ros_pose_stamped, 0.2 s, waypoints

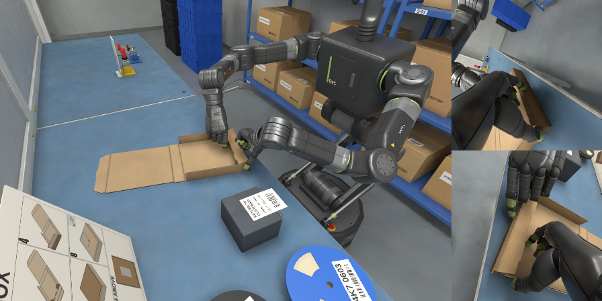R 595 -50 823, -18 -16 -97, 35 91 -22, 46, tips 13 1 124, 15 79 125, 6 43 73, -10 40 65, -21 40 58. L 575 75 835, 27 -24 -93, 40 91 -11, 59, tips 14 4 125, 16 -97 126, 6 -43 74, -10 -40 66, -22 -39 59. Base. Camera 949 630 1386, -37 -69 -62, -89 46 2
right_pose: {position: {x: 0.5949, y: -0.0495, z: 0.8234}, orientation: {x: -0.187, y: -0.975, z: 0.098, w: 0.073}}
right_gripper: {position: 0.0456}
right_thumb: {thumb_x: 0.0131, thumb_y: 0.0006, thumb_z: 0.1237}
right_index: {index_x: 0.0154, index_y: 0.0791, index_z: 0.1245}
right_middle: {middle_x: 0.0064, middle_y: 0.0434, middle_z: 0.0726}
right_ring: {ring_x: -0.0096, ring_y: 0.0404, ring_z: 0.0647}
right_little: {little_x: -0.0211, little_y: 0.0395, little_z: 0.0585}
left_pose: {position: {x: 0.5747, y: 0.0755, z: 0.8349}, orientation: {x: 0.195, y: 0.964, z: -0.092, w: 0.158}}
left_gripper: {position: 0.0594}
left_thumb: {thumb_x: 0.0143, thumb_y: 0.0040, thumb_z: 0.1247}
left_index: {index_x: 0.0163, index_y: -0.0975, index_z: 0.1258}
left_middle: {middle_x: 0.0063, middle_y: -0.0434, middle_z: 0.0742}
left_ring: {ring_x: -0.0098, ring_y: -0.0402, ring_z: 0.0662}
left_little: {little_x: -0.0215, little_y: -0.0390, little_z: 0.0595}
base: {forward: 0.0000, left: 0.0000, turn_left: 0.000}

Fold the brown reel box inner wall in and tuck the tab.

right_pose: {position: {x: 0.5935, y: -0.0487, z: 0.8182}, orientation: {x: -0.186, y: -0.974, z: 0.104, w: 0.076}}
right_gripper: {position: 0.0417}
right_thumb: {thumb_x: 0.0155, thumb_y: 0.0069, thumb_z: 0.1244}
right_index: {index_x: 0.0148, index_y: 0.0833, index_z: 0.1253}
right_middle: {middle_x: 0.0064, middle_y: 0.0433, middle_z: 0.0732}
right_ring: {ring_x: -0.0097, ring_y: 0.0404, ring_z: 0.0645}
right_little: {little_x: -0.0209, little_y: 0.0395, little_z: 0.0584}
left_pose: {position: {x: 0.5777, y: 0.0720, z: 0.8378}, orientation: {x: 0.160, y: 0.969, z: -0.115, w: 0.149}}
left_gripper: {position: 0.0448}
left_thumb: {thumb_x: 0.0138, thumb_y: -0.0074, thumb_z: 0.1263}
left_index: {index_x: 0.0113, index_y: -0.0985, index_z: 0.1248}
left_middle: {middle_x: 0.0063, middle_y: -0.0434, middle_z: 0.0743}
left_ring: {ring_x: -0.0099, ring_y: -0.0402, ring_z: 0.0662}
left_little: {little_x: -0.0213, little_y: -0.0390, little_z: 0.0596}
